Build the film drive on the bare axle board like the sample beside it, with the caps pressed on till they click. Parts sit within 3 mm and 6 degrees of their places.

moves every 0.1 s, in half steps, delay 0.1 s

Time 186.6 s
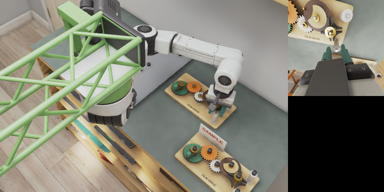C552 R564749426500600500593500463033e494694469

R456452554500506500500e439466520
R439478574500508500500e410478520
R432498583500510500500e399490514
R429512587500512500500e394500507
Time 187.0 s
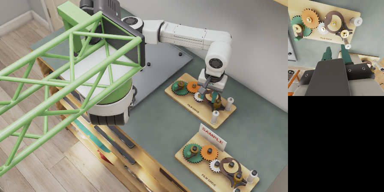C552 R553743440500600500591500458033e478689473

R429516589500512500500
R431518587500510500500
R431520587500510502500
R429518587500510502500e415496488
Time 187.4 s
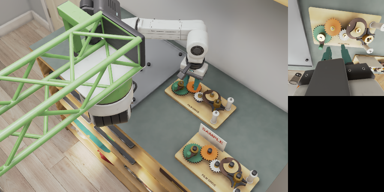C552 R539747458500600500587500451033e457691472

R429518587500510500500
R429518587502510500500
R432520585502510500500
R431518587500510500500e444498482
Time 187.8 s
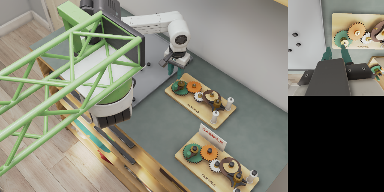C552 R524751476500600500583500444033e442691468

R431518587500512500500e450494483
R429518587502512500500e458494484
R432518585502510500500
R434520584500510500500
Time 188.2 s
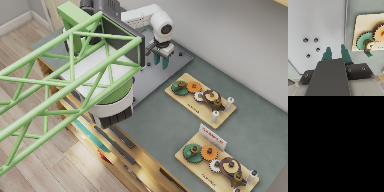C552 R509755494500600500578500438033e433690464

R439524578500510500500
R454526556
R475526531502504500500
R490518513
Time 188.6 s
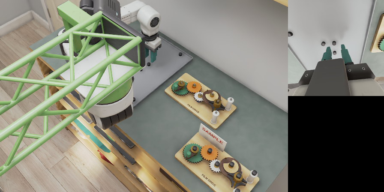C552 R500760506500600500575500434033e430693463

R497508504
hold
hold
hold
R500498500500500500494
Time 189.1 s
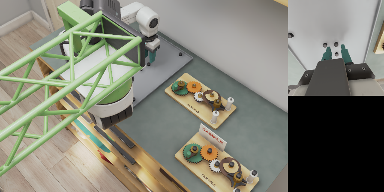C552 R499761507500600500575500434033e430694463

hold
hold
R500500498
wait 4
R500500500
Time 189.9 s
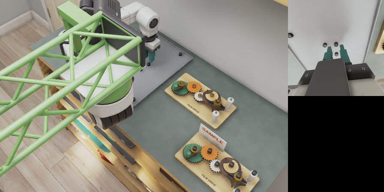C552 R499761507500600500575500434027e430694463

R500506500e502494502
R500514498e500500500
R500528498
R500540498
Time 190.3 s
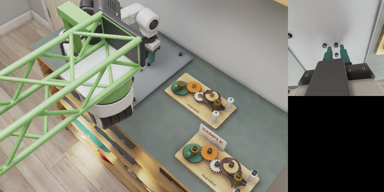C552 R499765507500600500575500434027e430695463

R500538498
R500526498
R500514498
R500504500
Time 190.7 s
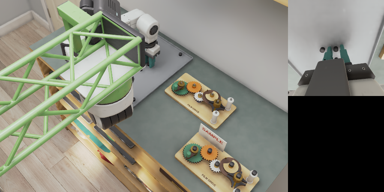C552 R499770506500600500575500434027e431698462

hold
hold
hold
R500498500500500500473
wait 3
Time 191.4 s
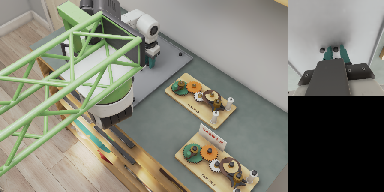C552 R499770506500600500575500434020e431698462

hold
hold
R500496498
R503484496
R510468487
